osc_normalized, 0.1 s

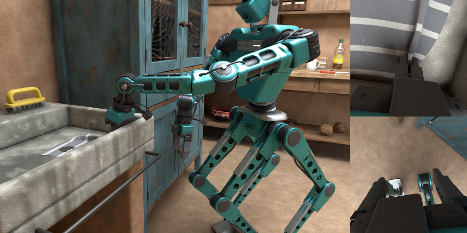R 363 -52 557, 9 -1 -100, -1 -100 1, 94. L 648 48 668, 19 -19 -96, -71 -71 0, 10. Camera 782 913 990, -36 -89 -26, -93 37 1

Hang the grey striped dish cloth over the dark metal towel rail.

[0.000, 0.000, 0.000, 0.000, 0.000, 0.000, -1.00, 0.000, 0.001, 0.089, -0.003, -0.002, 0.002, 0.88]
